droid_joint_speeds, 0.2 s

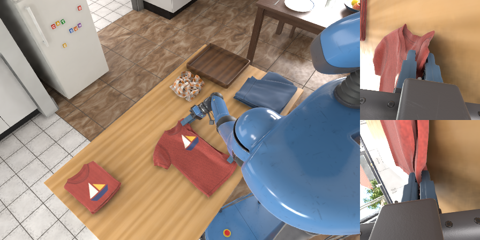R joints -22 -11 100 60 -85 2, 284 76 29, -26 83 -50, 14 -48 -87, 7. L joints -24 41 28 -53 -94 40, 599 174 29, 8 83 -55, 17 -55 -82, 15. Torso joints 703. Base. Camera -169 560 1213, 54 -25 -80, -45 -89 -2

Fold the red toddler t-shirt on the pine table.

[-0.03, 0.02, 0.05, 0.00, -0.04, 0.06, 0.64, 0.02, -0.12, 0.30, -0.01, -0.09, -0.16, 0.63, 0.000, 0.000, 0.000, 0.00]
